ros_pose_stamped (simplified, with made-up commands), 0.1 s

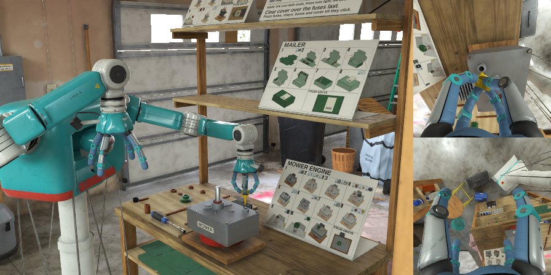R 388 -326 480, 0 1 -100, 0 100 1, 126, tips 0 -73 123, 72 0 123, 0 72 123, -72 0 123. L 566 256 229, 0 0 -100, 13 -99 0, 3, tips 0 10 122, 18 0 122, 0 -6 122, -18 0 122. Base. Camera 906 -1187 751, -31 93 -21, 95 32 -2
right_pose: {position: {x: 0.3880, y: -0.3259, z: 0.4804}, orientation: {x: 0.000, y: 1.000, z: 0.003, w: 0.002}}
right_gripper: {position: 0.1261}
right_thumb: {thumb_x: 0.0000, thumb_y: -0.0726, thumb_z: 0.1232}
right_index: {index_x: 0.0724, index_y: 0.0000, index_z: 0.1233}
right_middle: {middle_x: 0.0000, middle_y: 0.0724, middle_z: 0.1233}
right_ring: {ring_x: -0.0724, ring_y: 0.0000, ring_z: 0.1233}
left_pose: {position: {x: 0.5662, y: 0.2561, z: 0.2290}, orientation: {x: -0.998, y: -0.063, z: -0.002, w: 0.002}}
left_gripper: {position: 0.0028}
left_thumb: {thumb_x: 0.0000, thumb_y: 0.0097, thumb_z: 0.1224}
left_index: {index_x: 0.0181, index_y: 0.0000, index_z: 0.1220}
left_middle: {middle_x: 0.0000, middle_y: -0.0065, middle_z: 0.1224}
left_ring: {ring_x: -0.0179, ring_y: 0.0000, ring_z: 0.1220}
base: {forward: 0.0000, left: 0.0000, turn_left: 0.000}

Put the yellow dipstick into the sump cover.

right_pose: {position: {x: 0.3883, y: -0.3258, z: 0.4803}, orientation: {x: 0.000, y: 1.000, z: 0.003, w: 0.002}}
right_index: {index_x: 0.0723, index_y: 0.0000, index_z: 0.1233}
right_ring: {ring_x: -0.0723, ring_y: 0.0000, ring_z: 0.1233}
left_pose: {position: {x: 0.5679, y: 0.2582, z: 0.2189}, orientation: {x: -0.998, y: -0.063, z: 0.005, w: -0.007}}
left_gripper: {position: 0.0000}
left_thumb: {thumb_x: 0.0000, thumb_y: -0.0072, thumb_z: 0.1114}
left_index: {index_x: -0.0029, index_y: 0.0040, index_z: 0.1100}
left_middle: {middle_x: 0.0000, middle_y: 0.0125, middle_z: 0.1094}
left_ring: {ring_x: 0.0041, ring_y: 0.0040, ring_z: 0.1101}
base: {forward: 0.0000, left: 0.0002, turn_left: 0.000}
